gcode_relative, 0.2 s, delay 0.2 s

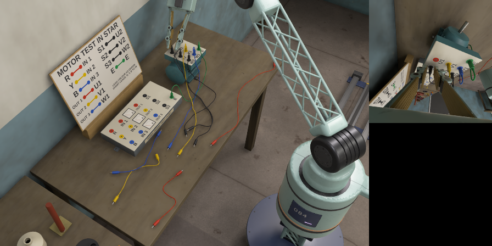R -187 -859 981, 62 16 -77, -27 96 -2, 24. Base. Camera 1029 17 2281, -51 -35 -78, -55 83 -1

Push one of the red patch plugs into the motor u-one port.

G91 G1 X-10.6 Y-2.6 Z14.7 A0.0 B0.0 C0.0 S24.3
